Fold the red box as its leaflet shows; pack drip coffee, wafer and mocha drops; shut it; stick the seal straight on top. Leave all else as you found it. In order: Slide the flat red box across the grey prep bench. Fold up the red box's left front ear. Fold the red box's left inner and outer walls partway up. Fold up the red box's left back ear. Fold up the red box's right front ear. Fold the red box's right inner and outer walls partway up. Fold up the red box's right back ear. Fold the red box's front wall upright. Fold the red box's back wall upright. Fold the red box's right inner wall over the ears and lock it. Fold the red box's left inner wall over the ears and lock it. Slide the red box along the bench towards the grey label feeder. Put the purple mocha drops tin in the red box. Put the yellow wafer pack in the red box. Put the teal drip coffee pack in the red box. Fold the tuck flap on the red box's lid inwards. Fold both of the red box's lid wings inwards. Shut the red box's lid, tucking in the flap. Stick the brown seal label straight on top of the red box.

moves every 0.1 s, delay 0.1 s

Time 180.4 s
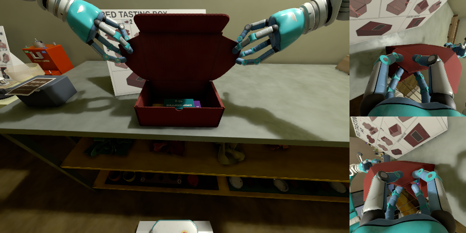C543 R545521343421556525527569433027t500479623i520500624m500520624r480500624e628467274 L465522343570568521540438568028t500521623i520500624m500479623r479500623e386454282 E500543

Rt500505500i494500500m500494500r506500500 L501498499t500495500i494500500m500506500r506500500
R500499498500501500500t500505500i494500500m500494500r506500500 L501499498500499500500t500495500i494500499m500506499r506500499
R498500494500507501500t500505500i494500499m500493499r506500499 L501500494500492498500t500495500i493500499m500506499r506500499
R497500489500515502500t500505500i493500499m500493499r506500499 L502500490501485497500t500495500i494500499m500506500r506500500
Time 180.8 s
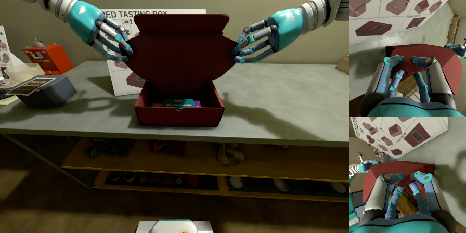C543 R545522343421555527525569432015t500485623i514500624m500513624r486500624e629467273 L466522343570568523538438569016t500515623i514500624m500485623r485500623e385452282 E500543

R496499486501518503500t500505500i496500500m500494500r506500500 L503500487501482497500t500495500i495500500
R495499486501519504500t500505500i499500500m500495500r501500500 L503500487500481497500t500495500i500500499m500505500r499500500
R493501488500519504500t500505500i499500499m500494500 L505501488499481497500t500495500i500500499m500506500
R492501489499519504500t500504498i490500496m500494497r506500497 L507501489500481497500t500499500m500506500
